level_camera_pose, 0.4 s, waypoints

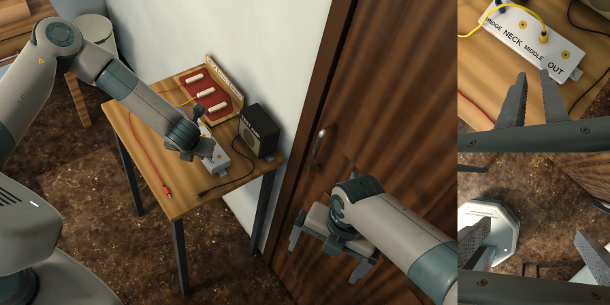R 236 862 343, 0 100 0, 87 0 -49, 128. L -51 1051 742, 10 91 41, 97 0 -23, 20. Base. Camera 1135, 3 81 58, 100 -4 0
R559715336500600500587500451128 L487763436510591541597500477020 B500500500

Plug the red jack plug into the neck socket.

L476760425500600500600500507021
